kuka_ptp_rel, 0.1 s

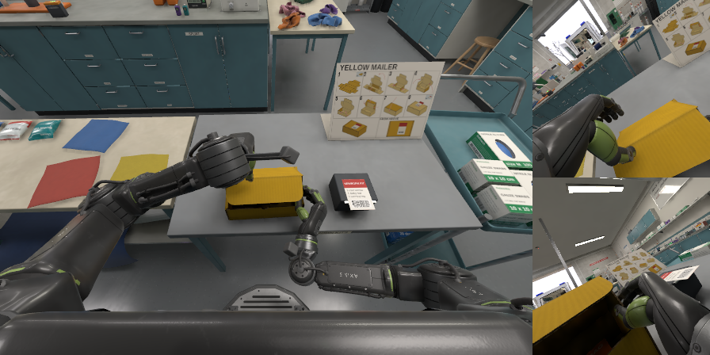R joints 22 31 -87 104 -73 -95 169, 418 -104 906, 92 36 -14, 38 -82 42, 0, tips 16 44 122, 21 60 125, 4 55 123, -12 52 120, -27 56 110. L joints 53 21 -61 130 17 -113 73, 426 41 1028, 18 -6 -98, -98 -6 -17, 61, tips 15 -9 124, 21 -85 125, 4 -85 125, -12 -86 121, -28 -88 109. Torso joints 470. Base. Head 0 54. Camera 94 -1 1429, 59 0 -81, 0 -100 0

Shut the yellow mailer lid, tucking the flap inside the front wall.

L: PTP_REL {A1 0.07, A2 -2.52, A3 -1.43, A4 -1.96, A5 -0.30, A6 -0.74, A7 -0.15}
L: GRIP(61.5)
